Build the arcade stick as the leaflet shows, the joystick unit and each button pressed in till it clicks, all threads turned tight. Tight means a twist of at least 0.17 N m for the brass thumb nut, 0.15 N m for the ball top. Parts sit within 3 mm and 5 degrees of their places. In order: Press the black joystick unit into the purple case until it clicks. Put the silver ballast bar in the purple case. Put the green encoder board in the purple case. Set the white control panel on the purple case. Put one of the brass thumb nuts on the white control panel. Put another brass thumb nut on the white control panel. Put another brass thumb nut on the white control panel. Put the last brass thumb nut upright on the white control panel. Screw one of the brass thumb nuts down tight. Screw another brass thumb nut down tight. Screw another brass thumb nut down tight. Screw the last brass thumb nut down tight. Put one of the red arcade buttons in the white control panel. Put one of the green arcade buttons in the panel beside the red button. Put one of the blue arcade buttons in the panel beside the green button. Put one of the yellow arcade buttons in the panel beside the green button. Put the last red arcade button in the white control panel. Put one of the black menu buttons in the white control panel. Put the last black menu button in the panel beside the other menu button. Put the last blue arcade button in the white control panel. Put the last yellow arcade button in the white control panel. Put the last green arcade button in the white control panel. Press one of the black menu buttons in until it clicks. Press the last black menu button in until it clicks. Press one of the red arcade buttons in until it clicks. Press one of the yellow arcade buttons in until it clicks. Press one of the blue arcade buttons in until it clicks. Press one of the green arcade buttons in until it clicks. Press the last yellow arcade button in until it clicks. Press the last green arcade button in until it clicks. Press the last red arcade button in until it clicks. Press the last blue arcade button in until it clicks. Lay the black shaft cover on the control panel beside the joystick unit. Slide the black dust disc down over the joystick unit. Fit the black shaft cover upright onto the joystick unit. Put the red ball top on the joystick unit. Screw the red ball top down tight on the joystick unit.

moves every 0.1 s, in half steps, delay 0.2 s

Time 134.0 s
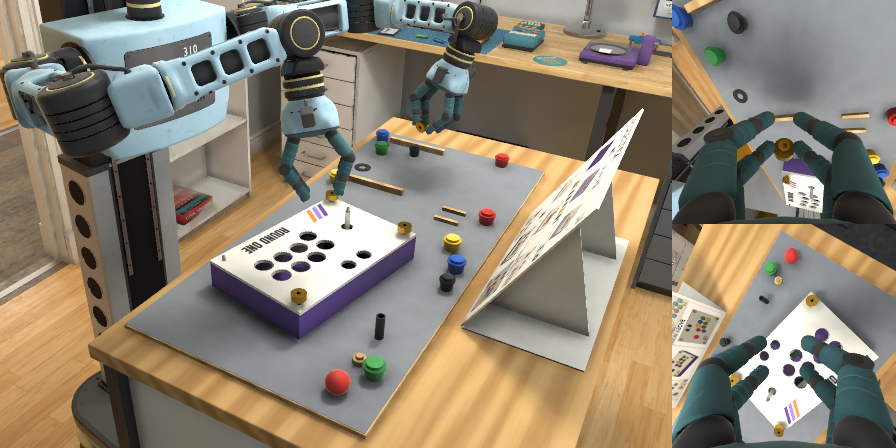C531 R498615477523594473403520488034t519475631i519526631m481526631r481475631e421581456 L547631572461591488567520429018t518517631i519483631m481483631r481518632e515589633

R531496627508474480500 L436502440447502553500e502520495
R530500625508476480500 L439504441450502550500
R529504621508476480500 L442504444451502547500
R529510615506476481500 L445506448454500544500
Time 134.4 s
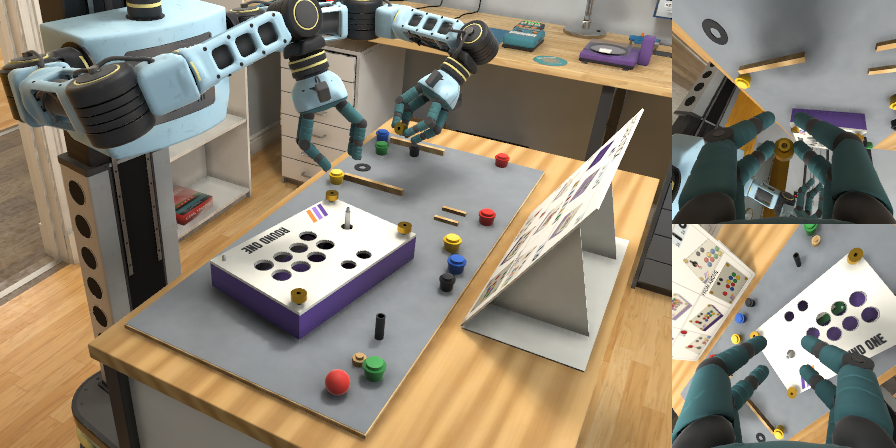C531 R504613500537591481409532474034t519475631i519526631m481526631r481475631e428581463 L535631560434566464559516421018t518517631i519483631m481483631r481518632e516593633

R528512607506478481500 L449508452458500543500
R524514597505480483500 L453508457463500539500r500491496
R520514586505482485500 L456508461467500533500r500490496
R518514572506484487500 L462508465472500529500
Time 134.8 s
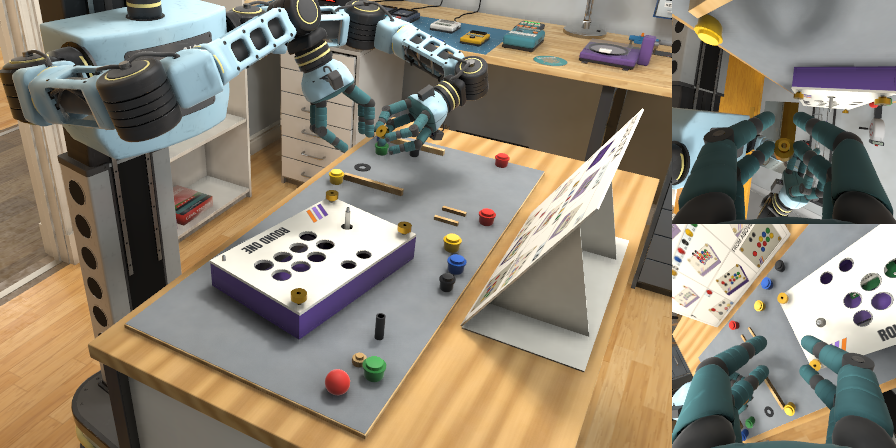C531 R510615521549587490417542463034t519475631i519526631m481526631r481475631e435582470 L526631551419534451554509416018t518517631i519483631m481483631r481518631e516598631

R513512559505488490500 L468506471477500523500
R508510540504492492500 L475504479483500517500
R504504522 Lm500509497r500491497
R500502506501498497500
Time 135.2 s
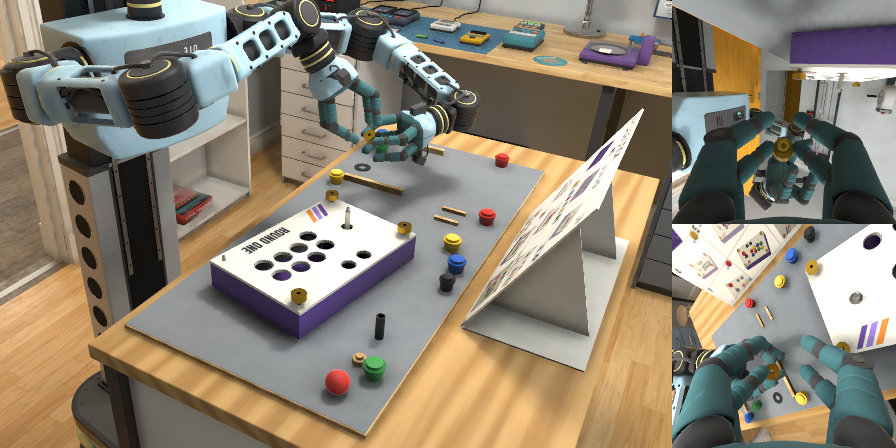C531 R514617534555583497424549457034t519475631i519526631m481526631r481475631e439584475 L519632545415511448552504415018t518517631i519483631m481482631r481517631e517602628

hold
hold
hold
hold
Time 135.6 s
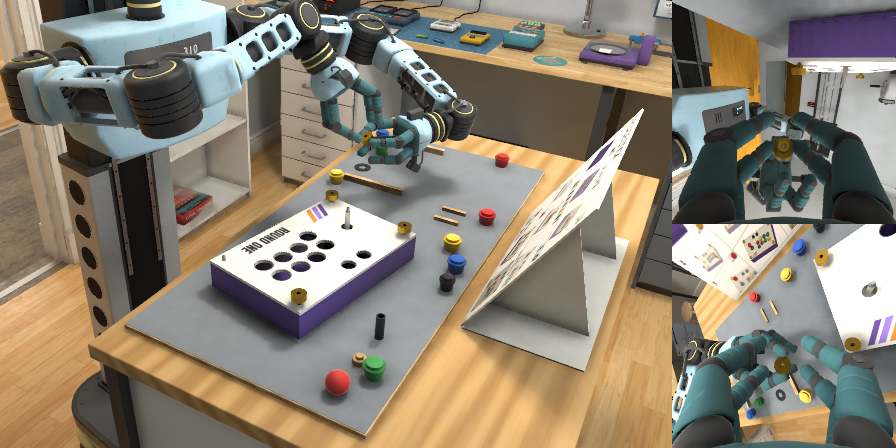C531 R514618536556583498425550456034t519475631i519526631m481526631r481475631e439584475 L518632544415507448552503415018t518517631i519483631m481482631r481517631e517603628

hold
Lm500510497
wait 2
R499502504497500499500
R503508509496500499500 Lr500491498
R508514510496500499500
R508520510 Lm500510497
